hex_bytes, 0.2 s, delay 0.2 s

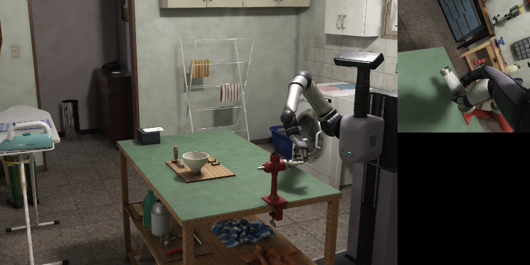R 439 662 1987, -15 99 -7, 57 3 -82, 23, tips 13 19 105, 19 54 105, 5 55 105, -9 36 47. Base. Camera 784, 0 26 97, 100 1 0

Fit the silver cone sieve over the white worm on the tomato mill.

8349367AA76A7DC8D6E5F800800800800800800800800800800800800800800800
